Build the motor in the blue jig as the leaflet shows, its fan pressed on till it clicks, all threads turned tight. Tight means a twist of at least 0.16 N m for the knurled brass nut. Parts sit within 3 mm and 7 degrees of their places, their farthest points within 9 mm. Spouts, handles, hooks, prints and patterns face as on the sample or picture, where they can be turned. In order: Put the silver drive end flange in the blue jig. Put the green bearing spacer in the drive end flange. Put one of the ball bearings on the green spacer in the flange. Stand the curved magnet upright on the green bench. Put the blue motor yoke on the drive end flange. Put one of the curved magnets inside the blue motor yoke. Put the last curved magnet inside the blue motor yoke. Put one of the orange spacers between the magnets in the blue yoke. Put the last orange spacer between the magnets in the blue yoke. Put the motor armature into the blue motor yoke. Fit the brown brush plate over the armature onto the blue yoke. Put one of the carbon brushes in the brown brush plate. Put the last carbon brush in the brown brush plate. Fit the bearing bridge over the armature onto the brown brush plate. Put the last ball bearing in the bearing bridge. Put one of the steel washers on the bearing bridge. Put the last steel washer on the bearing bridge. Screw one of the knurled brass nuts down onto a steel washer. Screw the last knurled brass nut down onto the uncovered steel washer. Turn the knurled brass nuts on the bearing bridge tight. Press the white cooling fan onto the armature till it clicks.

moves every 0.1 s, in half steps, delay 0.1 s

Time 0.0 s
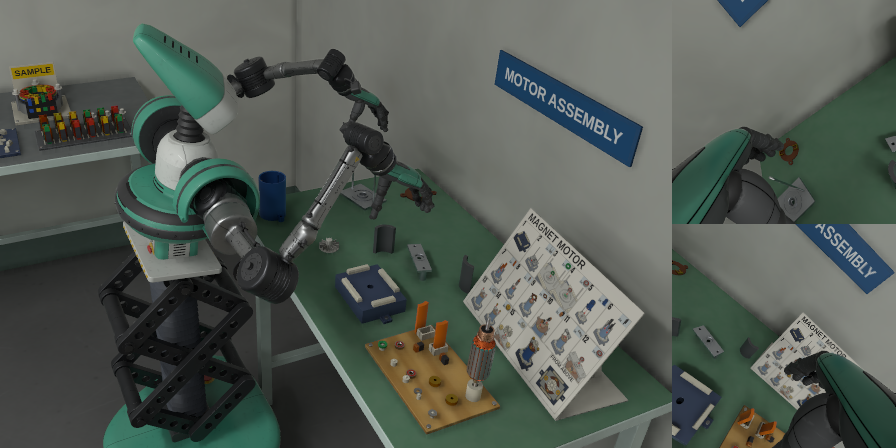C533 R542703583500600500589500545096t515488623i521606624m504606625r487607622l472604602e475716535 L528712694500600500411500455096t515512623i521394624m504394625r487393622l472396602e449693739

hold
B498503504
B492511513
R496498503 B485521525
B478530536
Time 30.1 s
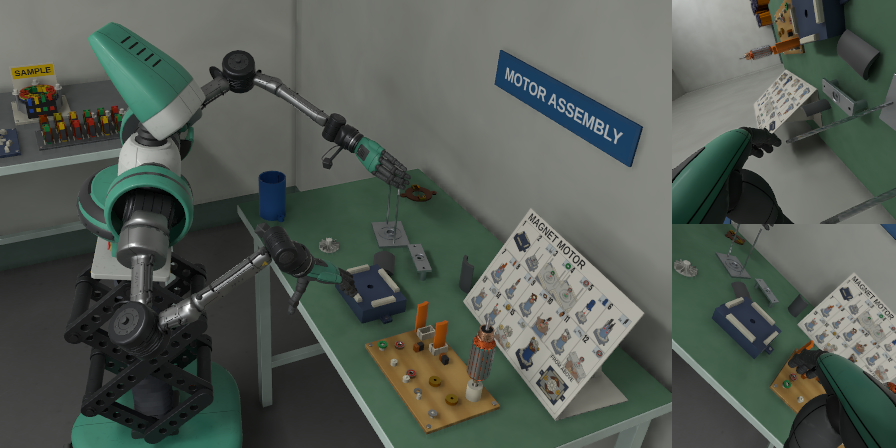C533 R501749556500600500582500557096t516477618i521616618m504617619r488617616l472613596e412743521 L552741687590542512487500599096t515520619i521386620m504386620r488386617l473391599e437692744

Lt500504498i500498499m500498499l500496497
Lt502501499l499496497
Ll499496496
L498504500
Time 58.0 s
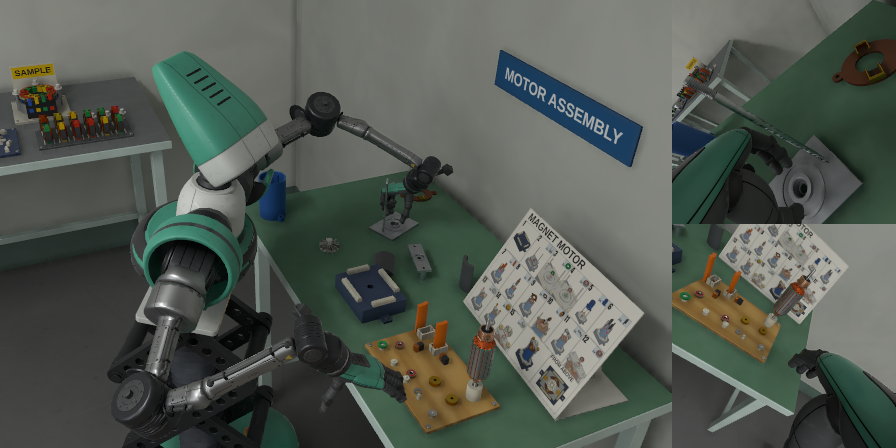C533 R521749484500600500594500535096t516477618i521616618m504617619r488617616l472613596e427742472 L554782698492599494561500421041t515481624i524426626m506425625r490460566l479461559e497703700

L498514500e499514504
L500504500
hold
hold
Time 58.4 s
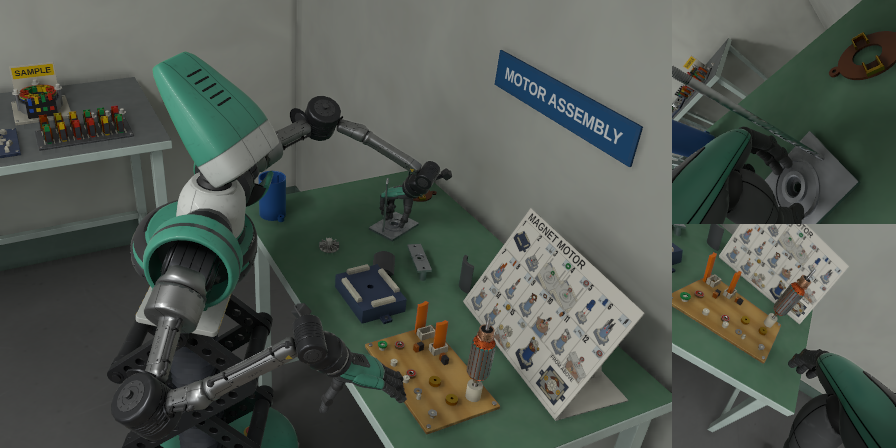C533 R521749484500600500594500535096t516477618i521616618m504617619r488617616l472613596e427743472 L554784698492599494561500421041t515481624i524426626m506425625r490460566l479461559e497706700

L500500500
L500504500
L500508500502500502500
L500510500
L498508500
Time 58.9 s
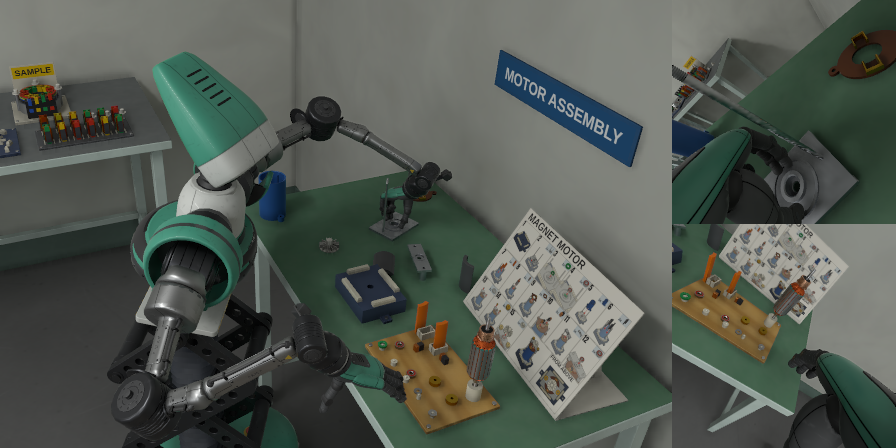C533 R521749484500600500594500535096t516477618i521616618m504617619r488617616l472613596e427743472 L554785698491599494561501421041t515481624i524426626m506425625r490460566l479461559e498706700

L498510500
L498510502
hold
hold
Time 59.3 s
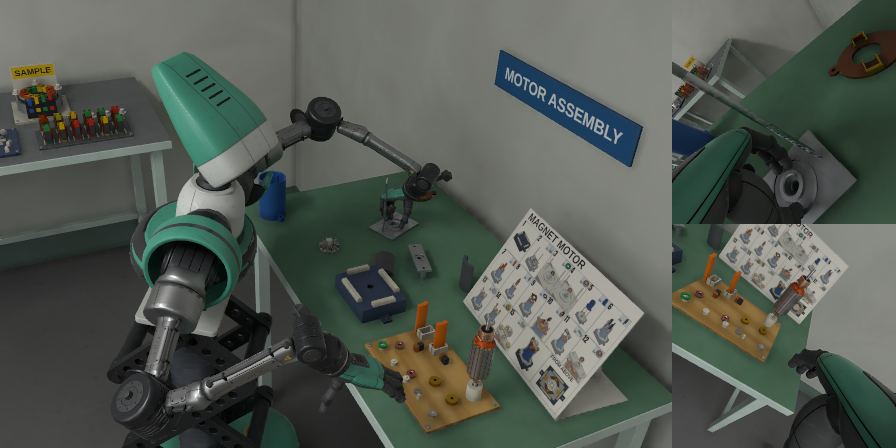C533 R521749484501600500594500535096t516477618i521616618m504617619r488617616l472613596e427743472 L554785698492600494561500421040t515480624i524426626m506425625r490460566l479461559e498706700

hold
Lt501496501i500506500m500505500
Lt501496500
Lt501496500i500506500m500505500
Lt501495500i500501500m500505500
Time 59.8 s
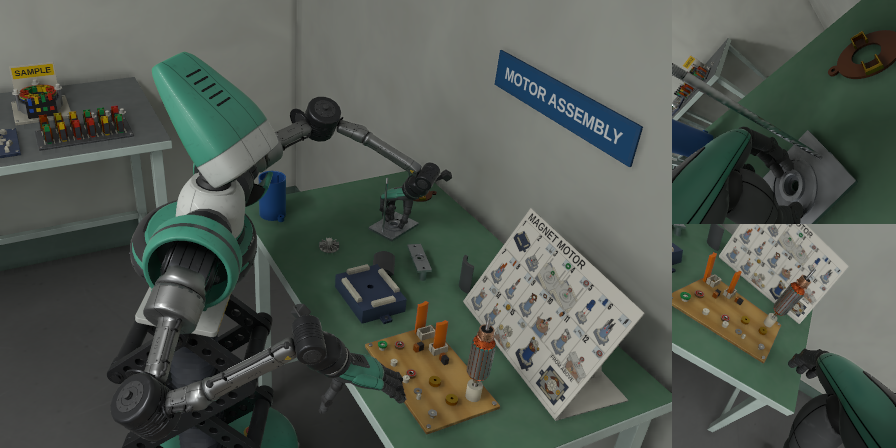C533 R521749484500600500594500535096t516477618i521616618m504617619r488617616l472613596e427743472 L554785698492600494561500421035t514479624i524430626m506430625r490460566l479461559e498706700

Lm500501500
Lt501494500
Lt501493500
Lt501493500
Lt501492499
Lt501491499
hold
Lt501498500
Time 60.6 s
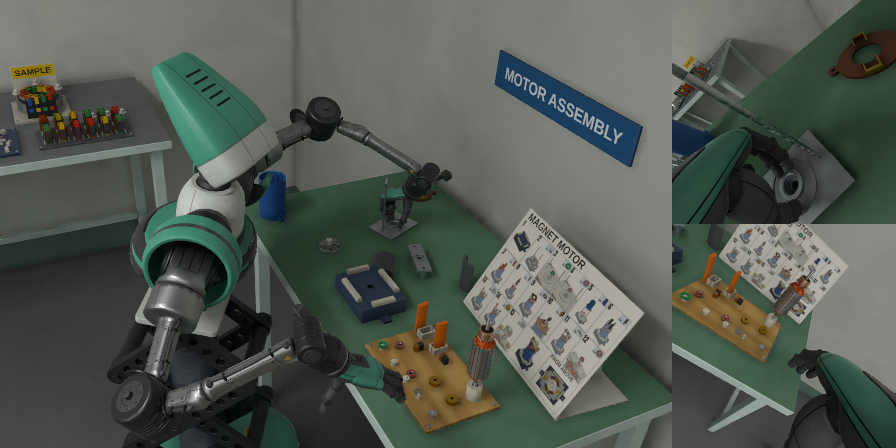C533 R521749484500600500594500535096t516477618i521616618m504617619r488617616l472613596e427743472 L554786698492600494561501421029t514473625i524429626m506430626r490460566l479461559e498707700

Lt501493498i499506499m500504499
Lr500500498l500499499
Ll500499498
Lr500499498
hold
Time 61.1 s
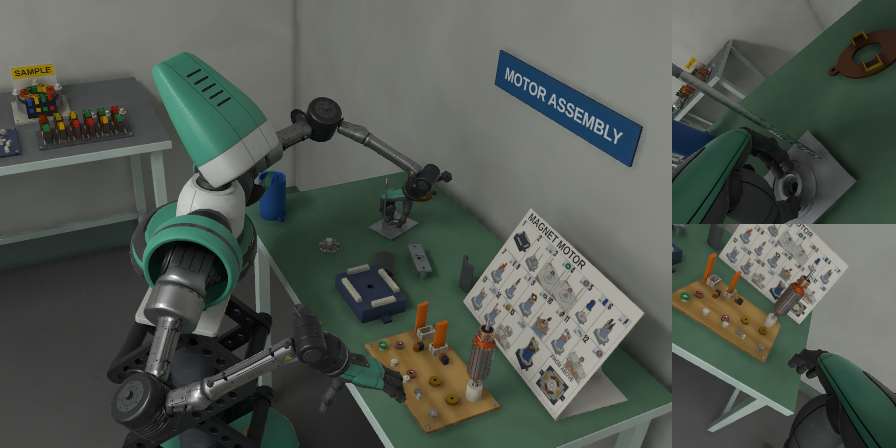C533 R521749484500600500594500535096t516477618i521616618m504617619r488617616l472613596e427743472 L554786698491600495561501421027t514473624i524431626m506431625r490460564l479460558e498707700

hold
L500508500i500504499r500500499l500500499
L500510500
Lr500500499
hold
Lr500500499
L498510502
L498508502t501494499i499503500m500502500
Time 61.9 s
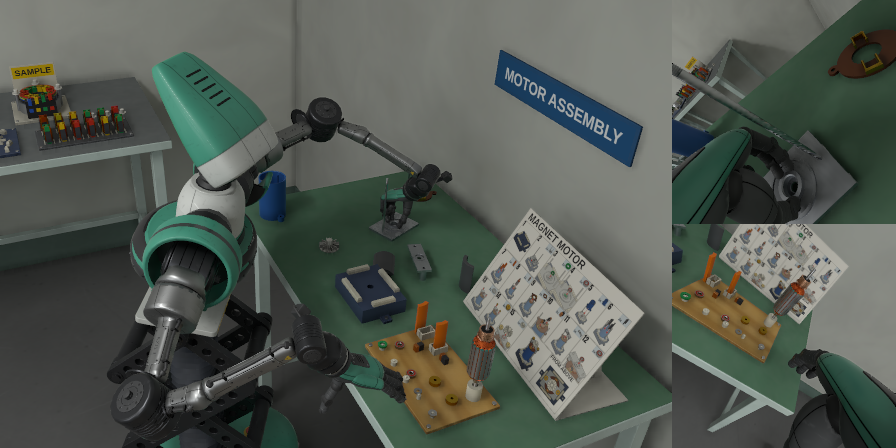C533 R521749484500600500594500535096t516477618i521616618m504617619r488617616l472613596e427743472 L554786698491600495561501421027t514473624i524431625m506431625r490459562l478460556e498707699

L498498500t500498500i500501500m500501500
L500486500t500501500i500499500m500499500r500500501
L500480500t500502500i500499500m500498500
L500480498t500505500i500497500m500497500
L500488498t501508500i500494500m500494500r500500502l500500502
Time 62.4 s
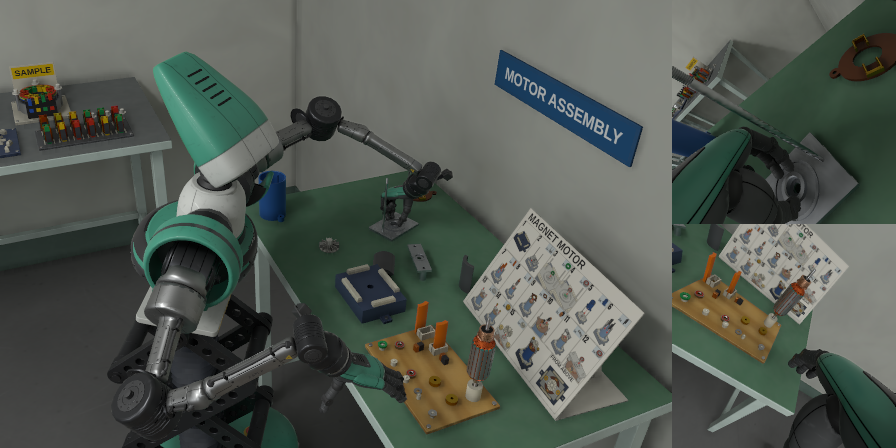C533 R521749484500600500594500535096t516477618i521616618m504617619r488617616l472613596e427743472 L554784698491599495561501421028t514474624i524430625m506430625r490460562l478460556e498706700

Li500495500
Lr500500502
Lr500500502l500500501
hold
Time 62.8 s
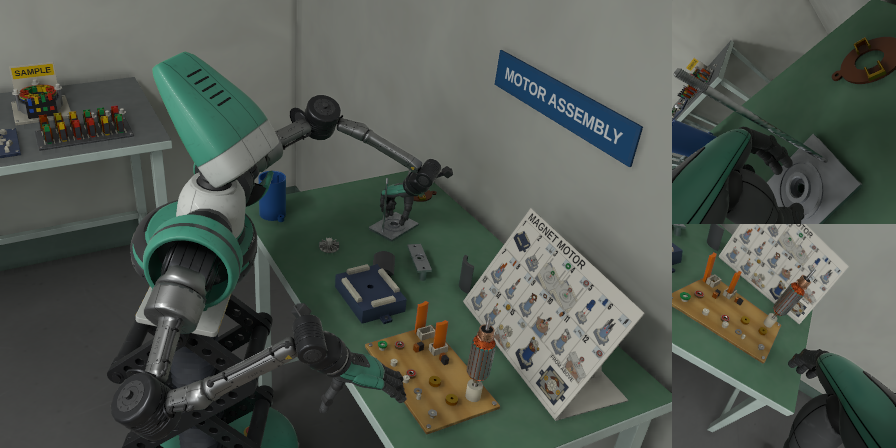C533 R521749484500600500594500535096t516477618i521616618m504617619r488617616l472613596e427743472 L554782698491599495561501421042t515481624i524425626m506425625r490460565l478460558e497705700

Lt500504501i499496501m500504498
Lt500513502i497486502m499519487
Lt500522500i495477500m499527471l501500501
Lt500524498i494476497m500525457
Lt500518497i494485496m501512469
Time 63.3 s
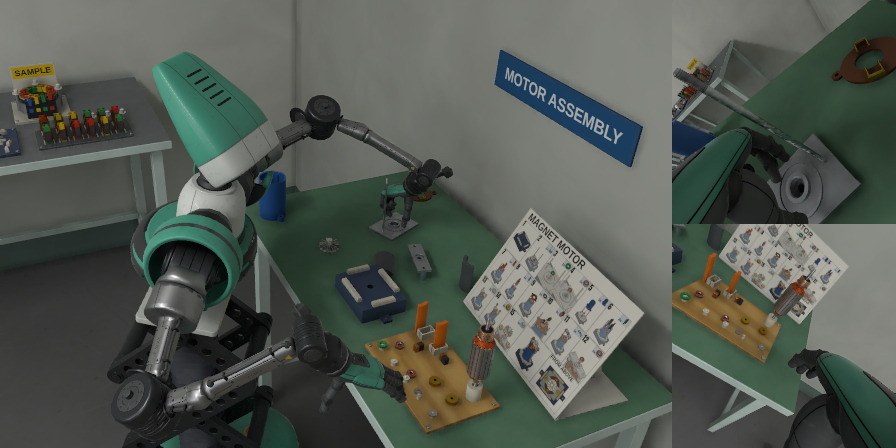C533 R521749484500600500594500535096t516477618i521616618m504617619r488617616l472613596e427743472 L554782698491599495561501421053t515494626i521409627m505445610r490460566l478460559e497705700

Lm501504485
Lm500501494
Lm500500495
hold
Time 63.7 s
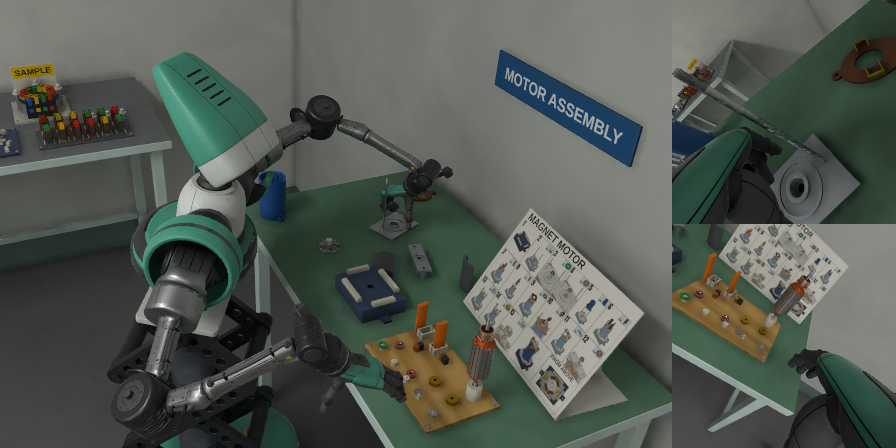C533 R521749484500600500594500535096t516477618i521616618m504617619r488617616l472613596e427743472 L554782698491599495561501421069t515512623i515398625m506457578r490460566l479460560e497705700

Lt500490501i500504500
L498502500500500502500t500485501i500510500
L498506500498500502500t500486499i500509500
L496508501t500489493i500506498
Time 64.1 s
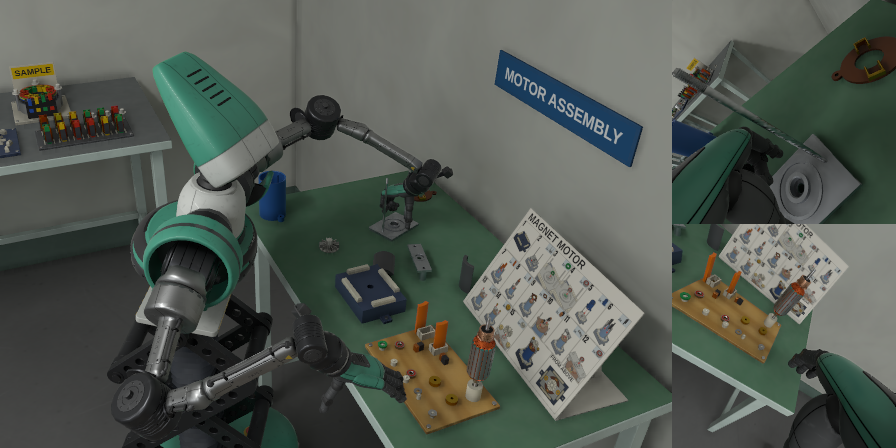C533 R521749484500600500594500535096t516477618i521616618m504617619r488617616l472613596e427743472 L554782698491599495561502421057t515503624i515405627m506457574r490460566l479460560e498705700

L496508501496500503500t501488485i500507489
L496508501t501490485i501511482
L498508500496500503500t500495491i501510484
L498508498t500496496i500503493
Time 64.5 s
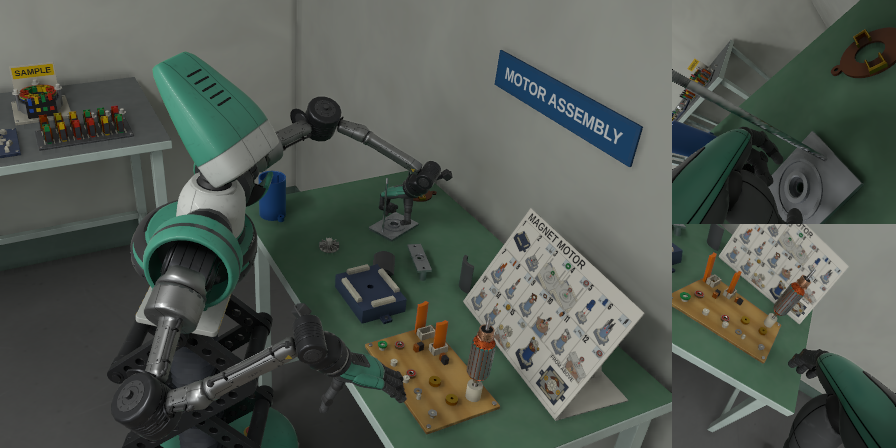C533 R521749484500600500594500535096t516477618i521616618m504617619r488617616l472613596e427743472 L553784698489599493561501421034t516487611i516419615m506457574r490460566l479460560e498706700

Lt500498500i500500501
Lt501491498i501507498m500500498r500500498l500500498
Lt500501500i500500499m500499500r500501500l500501500
Lt500494498i501507497m500500499r500500499l500500499
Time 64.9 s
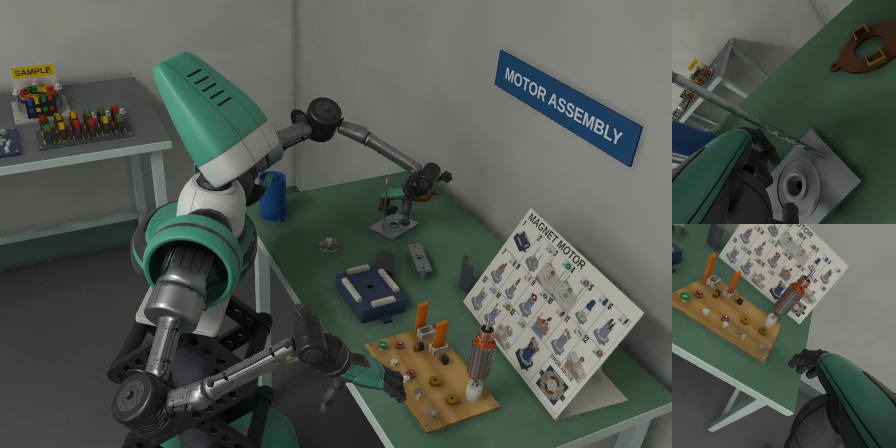C533 R521749484500600500594500535096t516477618i521616618m504617619r488617616l472613596e427743472 L553785697488599492561501421026t516482607i516424609m506457574r490460566l479460559e498707700

Lt500503500i500497501m500500501r500500501l500500501
L500504500t500503500
L500510500i499495501
L500514500
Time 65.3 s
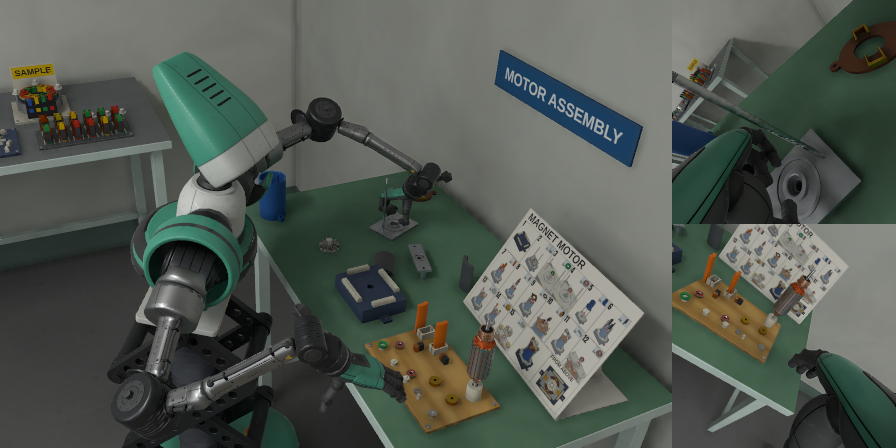C533 R521749484500600500594500535096t516477618i521616618m504617619r488617616l472613596e427743472 L553786697488599492561501421026t516481607i517425608m506457574r490460566l479461559e498707700

L500516502
L498516502
L498514500
L500510500
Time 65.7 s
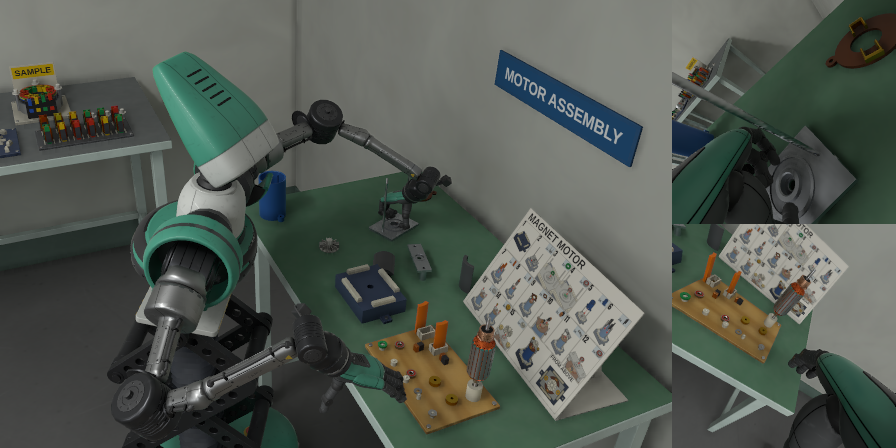C533 R521749484500600500594500535096t516477618i521616618m504617619r488617616l472613596e427743472 L553789698488599492561501421029t516483607i516422608m506456574r490460566l479461559e499708699

L500506500
L500506500
hold
Lt500501500
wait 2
Lt501495500i501505501
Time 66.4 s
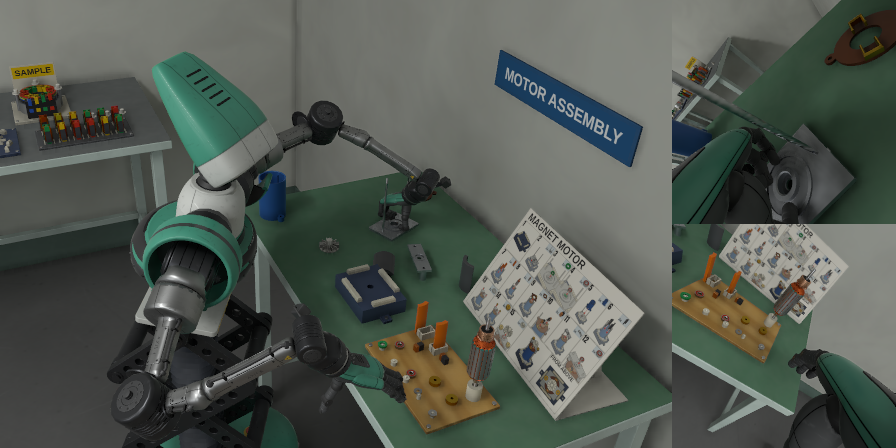C533 R521749484500600500594500535096t516477618i521616618m504617619r488617616l472613596e427743472 L553790698488599492561501421029t516483607i516423607m506456574r490460566l479461559e499709699

hold
Li501505500
Lt500498500i500505500
Li500505500
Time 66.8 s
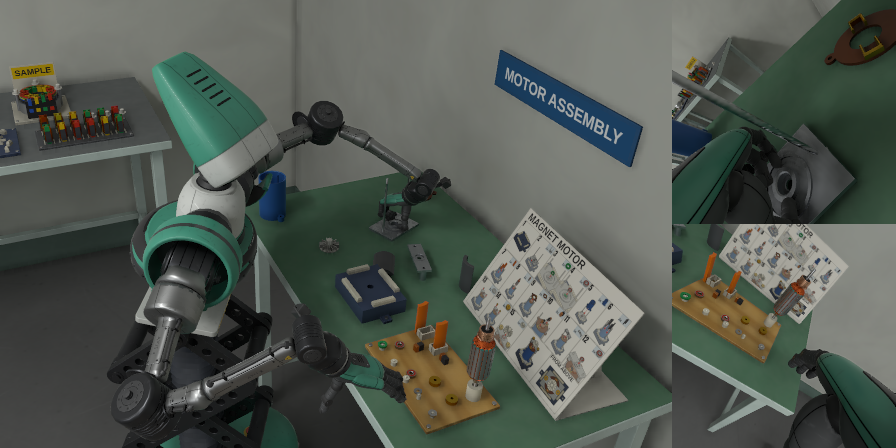C533 R521749484500600500594500535096t516477618i521616618m504617619r488617616l472613596e427743472 L553790697488599492561501421021t516478606i517428607m506456574r490460566l479461559e499709699

Lt500499500i500505500
Lt501497500i500499500
Lt501499500i501502499
Lt501493498i501508497m500500498r500500498l500500498
Lt501497499i501506498m500500497r500500497
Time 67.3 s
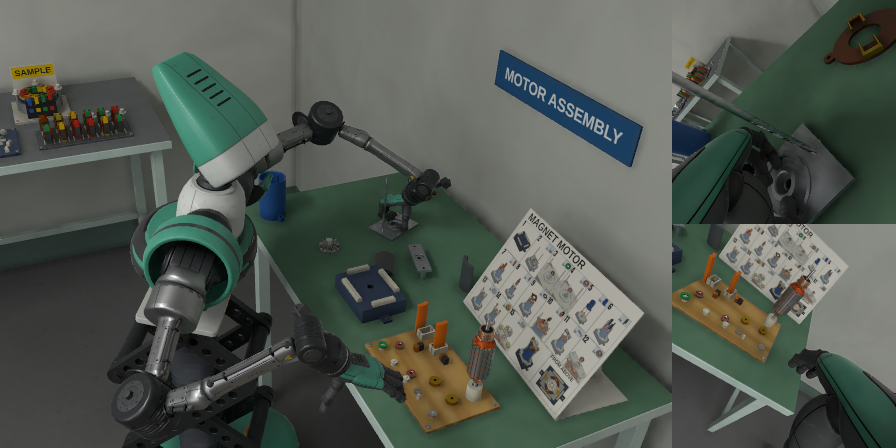C533 R521749484500600500594500535096t516477618i521616618m504617619r488617616l472613596e427743472 L553791697488599492561501421019t516477606i517430607m506456574r490460566l479461559e499709699

Lm500500497l500500498
Lm500500498r500499498
Lt500496499i501506498m500500498l501500499
hold
Lt500495499i501508498r500500499l500499499
L500500500
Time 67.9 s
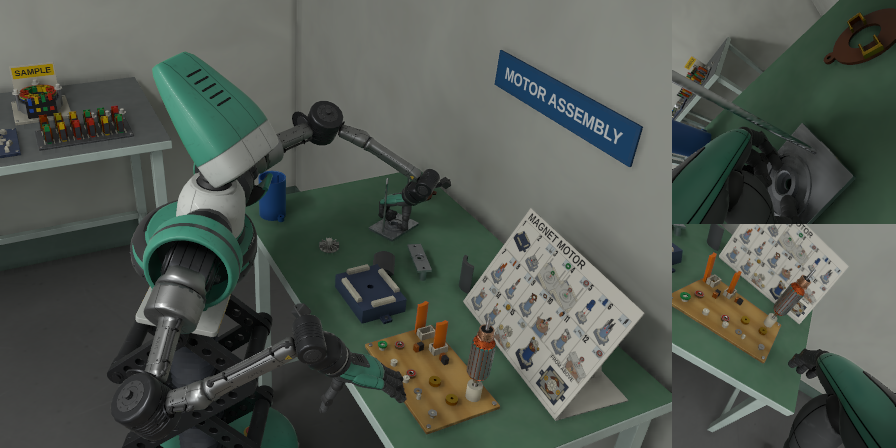C533 R521749484500600500594500535096t516477618i521616618m504617619r488617616l472613596e427743472 L553790697488599492561501421018t517476606i517431608m506456570r490459562l479460556e499709699

L500496500t500494498i501509497m500500499r500500498l500500499
L500494500
L500488500t500491497i502511495m500500498l500500499
L500486500
L500486500t500489496i502512495r499499499l500499499
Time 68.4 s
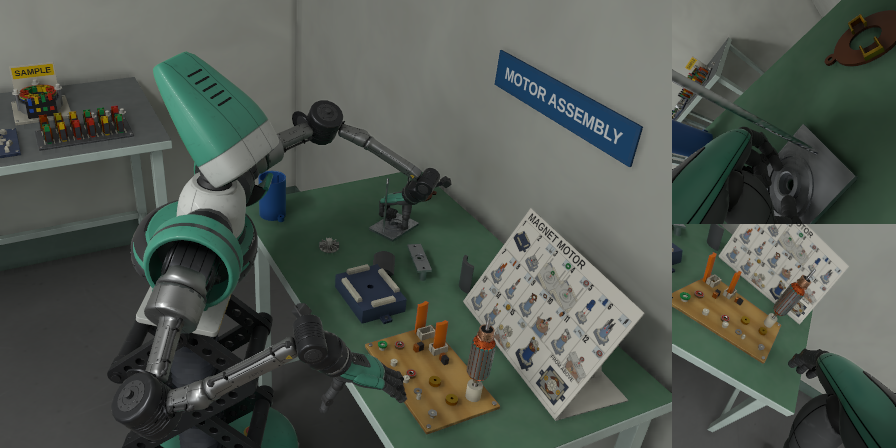C533 R521749484500600500594500535096t516477618i521616618m504617619r488617616l472613596e427743472 L553789698488599492561501421018t517477607i517431608m506456568r490459560l478460555e499709699

L498490500
Lt500487495i502513494m500500499r500499499l501500499
L500492500
Lt501486494i503514493m500499499r500500499
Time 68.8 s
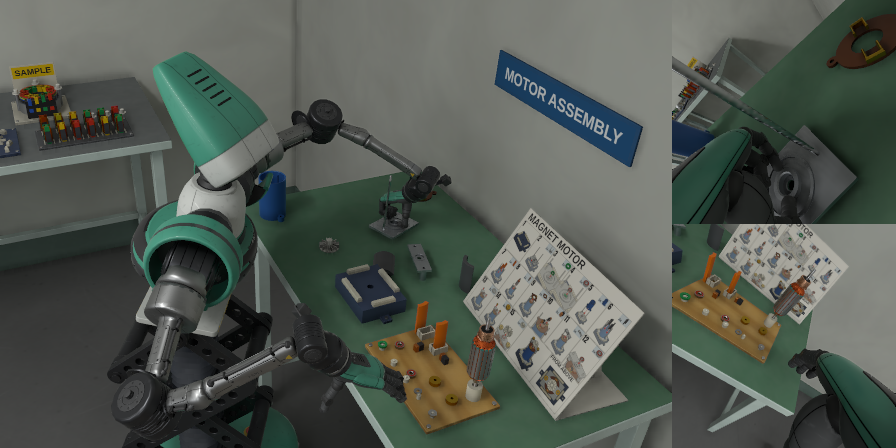C533 R521749484500600500594500535096t516477618i521616618m504617619r488617616l472613596e427743472 L553788698488599492561501421018t517477607i517432608m506456567r490458559l479459554e498708700

hold
Lt501485494i503515493m500500499r500500499l500499499
Lt500484493i502516492m500500499
L498496498500504500500
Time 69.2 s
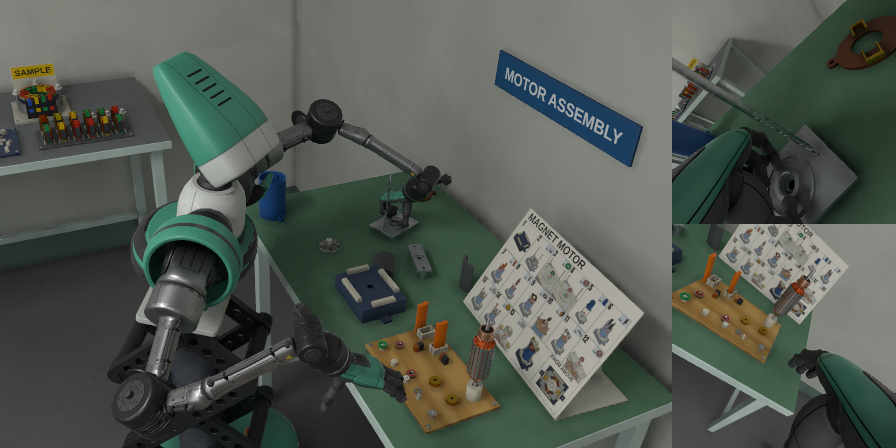C533 R521749484500600500594500535096t516477618i521616618m504617619r488617616l472613596e427743472 L553788698488599492561501421018t517477607i518432608m506456566r490458559l479459553e498708700

L497496496500508500500t500483493i503517492m500500499r500499499l500500499
L495496497500514500500t500482492i503517491m500500499
L493496495500522500500
L491496494500528498500t501481491i504518490m500499499r499500499l500500499
